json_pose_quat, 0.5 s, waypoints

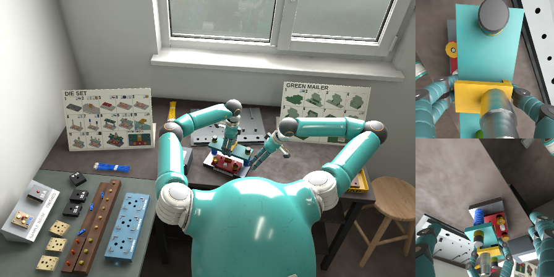R 422 -148 910, 26 25 -93, -67 74 1, 126, tips 0 -75 145, 12 74 147, -12 74 146. L 543 -32 853, -1 -1 -100, 84 -54 0, 65, tips 0 41 145, 12 -41 146, -12 -41 146. Base. Camera -543 214 1979, 71 -9 -69, -12 -99 1
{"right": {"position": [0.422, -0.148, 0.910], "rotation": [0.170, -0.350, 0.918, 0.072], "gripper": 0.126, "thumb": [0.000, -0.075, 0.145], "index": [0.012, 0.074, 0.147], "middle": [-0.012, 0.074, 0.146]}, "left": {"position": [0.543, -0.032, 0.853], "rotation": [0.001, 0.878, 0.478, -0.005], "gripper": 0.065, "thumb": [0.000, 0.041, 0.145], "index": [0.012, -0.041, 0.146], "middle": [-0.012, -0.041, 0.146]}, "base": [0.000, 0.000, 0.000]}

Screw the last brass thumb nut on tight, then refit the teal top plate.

{"right": {"index": [0.012, 0.073, 0.146]}, "left": {"position": [0.543, -0.032, 0.849], "rotation": [0.002, 0.878, 0.478, -0.004], "gripper": 0.050, "thumb": [0.000, -0.005, 0.128], "index": [0.012, -0.001, 0.135], "middle": [-0.012, 0.000, 0.133]}}
